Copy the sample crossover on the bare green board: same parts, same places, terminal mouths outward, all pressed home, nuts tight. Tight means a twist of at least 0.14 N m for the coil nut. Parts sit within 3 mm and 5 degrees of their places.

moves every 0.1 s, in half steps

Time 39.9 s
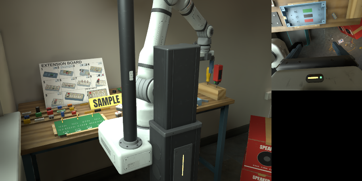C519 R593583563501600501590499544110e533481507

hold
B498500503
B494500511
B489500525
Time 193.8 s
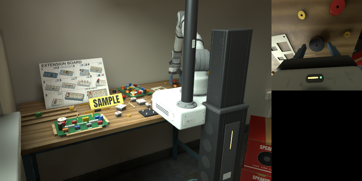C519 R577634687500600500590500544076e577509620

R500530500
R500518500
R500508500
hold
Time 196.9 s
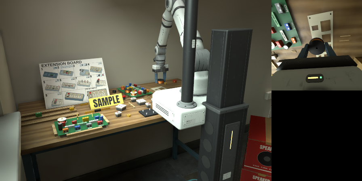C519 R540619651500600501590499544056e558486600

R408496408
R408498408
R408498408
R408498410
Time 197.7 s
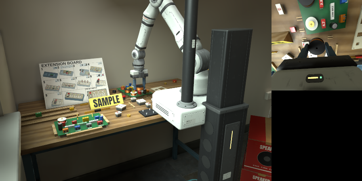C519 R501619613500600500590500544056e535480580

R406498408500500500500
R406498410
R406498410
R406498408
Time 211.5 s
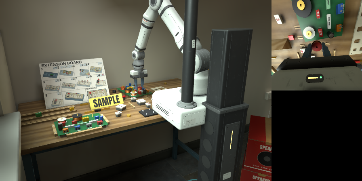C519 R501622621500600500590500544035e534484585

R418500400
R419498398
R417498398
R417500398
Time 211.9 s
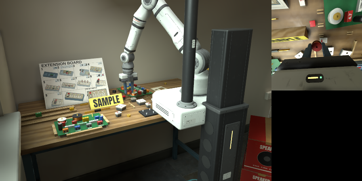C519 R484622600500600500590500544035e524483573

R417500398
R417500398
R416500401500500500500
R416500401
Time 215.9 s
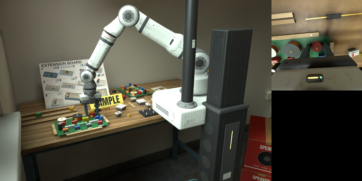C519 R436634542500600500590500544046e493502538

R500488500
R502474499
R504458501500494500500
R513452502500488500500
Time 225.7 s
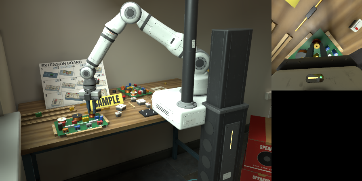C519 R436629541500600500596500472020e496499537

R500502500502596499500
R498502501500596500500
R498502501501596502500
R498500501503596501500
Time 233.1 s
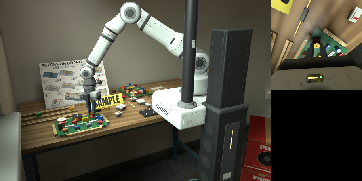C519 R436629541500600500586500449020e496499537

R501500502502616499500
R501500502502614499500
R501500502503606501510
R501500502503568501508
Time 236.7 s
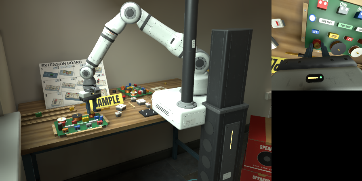C519 R436629541500600500434500425028e496499537

R500498500500394500500
R500500500498432501500
R500500500498474501500
R500500500500496500500
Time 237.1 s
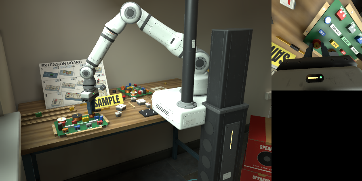C519 R436629541500600500470500405028e496499537

R500500500500500500472
hold
hold
hold
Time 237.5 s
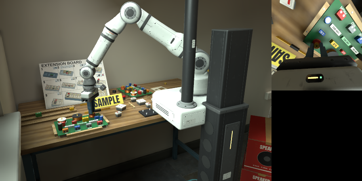C519 R436629541500600500470500405020e496499537

hold
hold
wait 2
R500498500500546500500
R500500500502592499500
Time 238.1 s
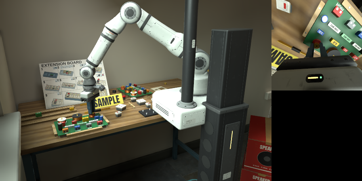C519 R436629541500600500450500413020e496499537

R500500500502612499500
R500500500502614499500
R500500500502614499500
R500500500502614499500
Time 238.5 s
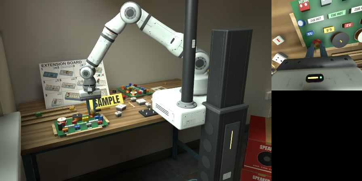C519 R436629541500600500403500477020e496499537

R500500500502614499500
R500500500502614499500
R500500500502614499500
R500500500500614500500
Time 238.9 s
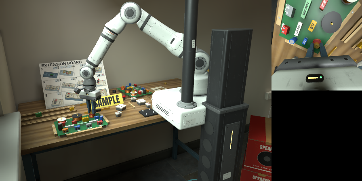C519 R436629541500600500417500556020e496499537

R500500500500614500500
R500500500500614500500
R500500500502616499500
R500500500502616499500
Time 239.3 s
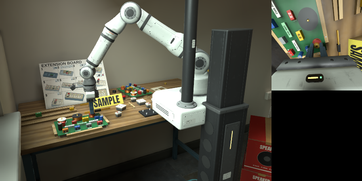C519 R436629541500600500485500599020e496499538

R500500500502614499500
R500500500502614499500
R500500500502614499500
R500500500503614501500
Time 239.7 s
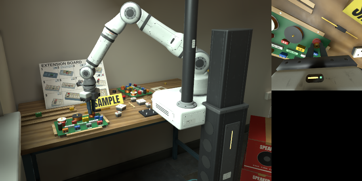C519 R436629541500600500562500578020e496499537

R500500500503614501500
R500500500502614499500
R500500500500614500500
R500500500500610500500
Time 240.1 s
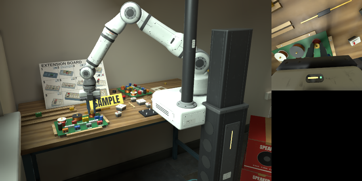C519 R436629541500600500600500508020e496499537

R500500500500584500500
R500500500500556500500
R500500500502542499500
R500500500502538499500
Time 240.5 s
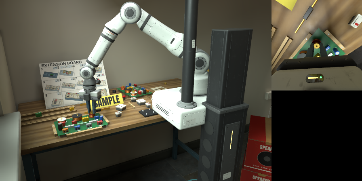C519 R436629541500600500594500467020e496499537

R500500500500538500500
R500500500500542500500
R500500500500568500500
R500500500502596499500
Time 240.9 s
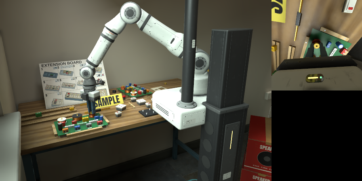C519 R436629541500600500573500432020e496499537

R500500500503610501500
R500500500503606501510
R500500500500568500508
R500500500500528500500
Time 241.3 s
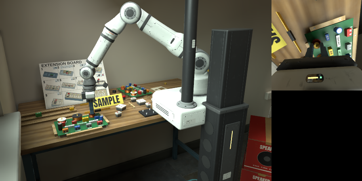C519 R436629541500600500522500402027e496499537

hold
hold
hold
R500500500500454500500
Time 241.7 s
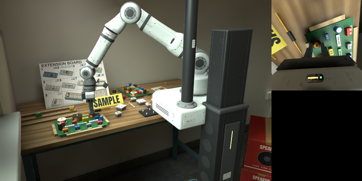C519 R436629541500600500523500403028e496499537

R500500500500408500500
R500500500500386500500
R500500500498386501500
R501498502498386501500
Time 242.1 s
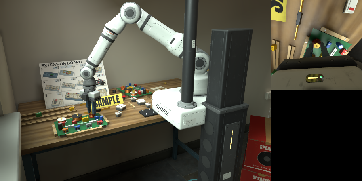C519 R436629541500600500586500449028e496499537

R501498502500386500500
R500500500500386500500
R499500498499386498500
R500500500499386498500
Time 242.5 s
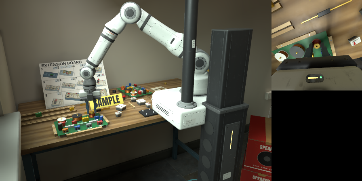C519 R436629541500600500596500528028e496499537

R502500499498386501500
R502500499498386501500
R500498500500386500500
R498500501500384500500
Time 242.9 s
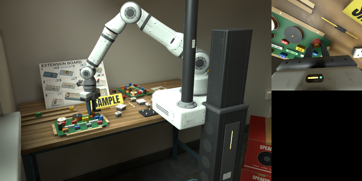C519 R436629541499600500544500590028e496499537

R500500500499384498500
R502500499499386498500
R500500500498386501500
R500500500498386501500
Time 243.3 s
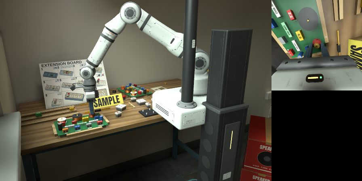C519 R436629541500600499464500593028e496499537

R500498500500386500500
R500498500500386500500
R500500500500386500500
R500500500498386501500
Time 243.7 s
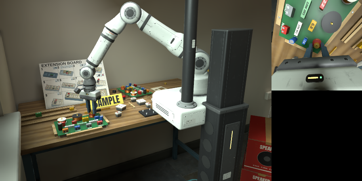C519 R436629542500600500407500537028e496499537

R500500500498386501500
R500500500500386500500
R500500500500386500500
R500500500500386500500
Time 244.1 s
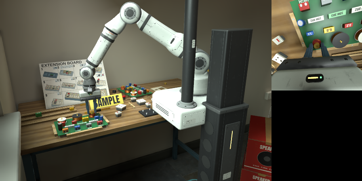C519 R436629541500600500409500458028e495499537

R500500500500386500500
R502498499498386501500
R500498500497394499500
R501500502500432500500
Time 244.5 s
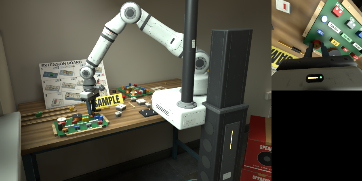C519 R436629542500600500464500407028e496499537

R500500500500472500500
hold
R500500500500500500472
hold
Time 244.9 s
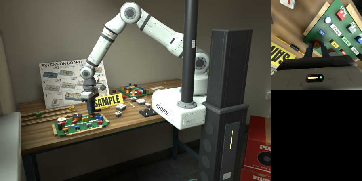C519 R436629542500600500470500405025e496499537

R500500500
hold
hold
hold
R500498500500546500500
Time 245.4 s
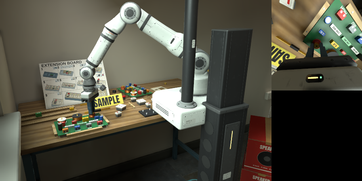C519 R436629541500600500470500405020e496499537

R500498500500592500500
R500500500502614499500
R500500500502614499500
R500500500502614499500
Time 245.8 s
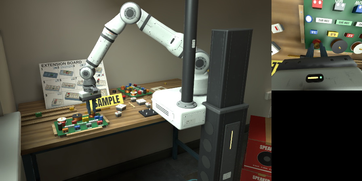C519 R436629541500600500414500449020e495499537

R500500500502614499500
R500500500502614499500
R500500500502614499500
R500500500502614499500
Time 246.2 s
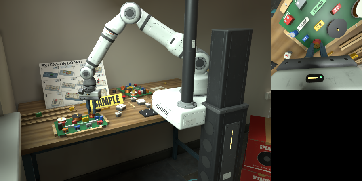C519 R436629541500600500404500528020e495499537

R500500500500614500500
R500500500500614500500
R500500500502614499500
R500500500502614499500
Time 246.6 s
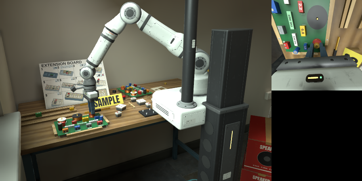C519 R436629541500600499455501589020e495499538

R500500500502614499500
R500500500503614501500
R500500500503614501500
R500500500502614499500
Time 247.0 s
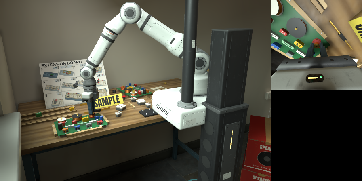C519 R436629541500600500535500594020e496499537

R500500500500614500500
R500500500500614500500
R500500500502616499500
R500500500502616499500
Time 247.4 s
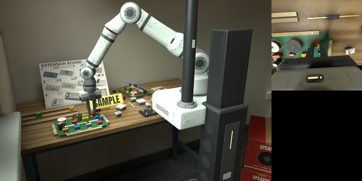C519 R436629541500600500593500538020e496499537

R500500500502614499500
R500500500502614499500
R501500502502614499500
R501500502503614501500
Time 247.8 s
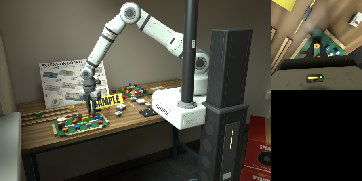C519 R436629541500600500591500458020e495499537

R501500502503614501500
R501500502502614499500
R501500502500606500510
R500500500500568500508
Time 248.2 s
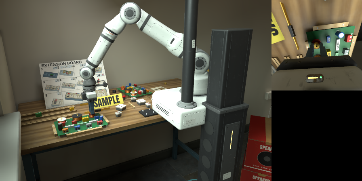C519 R436629541500600500533500406020e495499537

R500500500502528499500
hold
R500500500
hold
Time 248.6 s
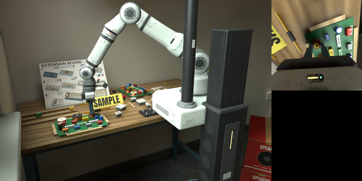C519 R436630541501600500521500402028e495499537

hold
R500500500498454501500
R500498500498408501500
R500498500498388501500
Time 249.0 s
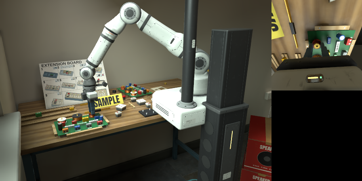C519 R436629542500600500559500419028e495499537

R500500500500386500500
R500500500500386500500
R502500499498386501500
R502498499498386501500
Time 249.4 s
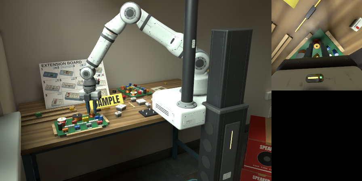C519 R436630541500600500599500488028e496499537

R500498500500386500500
R500500500500386500500
R500500500499386498500
R500500500497386499500
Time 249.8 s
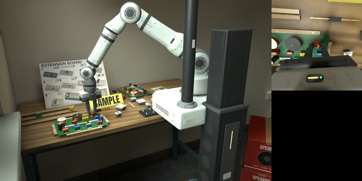C519 R436629542500600500577500564028e496499537

R500498500498384501500
R500500500498386501500
R500500500500386500500
R500500500500386500500
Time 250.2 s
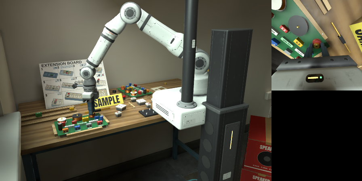C519 R436629542500600500505500600028e496499538

R500498500500386500500
R502498499500386500500
R500500500500386500500
R500500500500386500500
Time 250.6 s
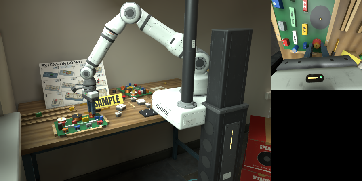C519 R436629541500600500430500571028e496499537

R500500500497386499500
R500498500497386499500
R500500500500386500500
R500500500501384502500
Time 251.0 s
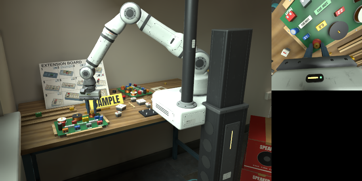C519 R436629541500600500400500497028e495499537

R500500500498384501500
R500498500498386501500
R500498500500386500500
R500498500500386500500
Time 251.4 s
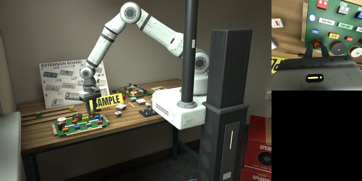C519 R436629541500600500434500424028e496499537

R500500500500394500500
R500500500498432501500
hold
R500500500500496500500
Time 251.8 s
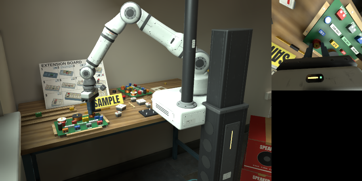C519 R436629541500600500469500405028e496499537

R500500500500500500472
hold
hold
hold
hold
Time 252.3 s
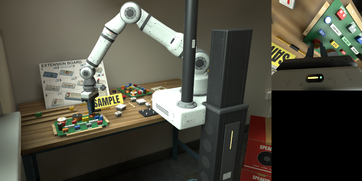C519 R436629541500600500470500405020e496499537

hold
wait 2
R500500500502542499500
R500500500502584499500
R500500500502602499500
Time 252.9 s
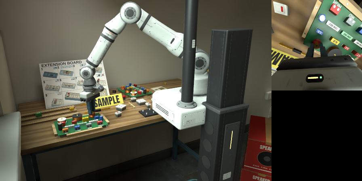C519 R436629541500600500444500417020e496499537

R500500500500604500500
R500500500500604500500
R500500500502604499500
R500500500502604499500
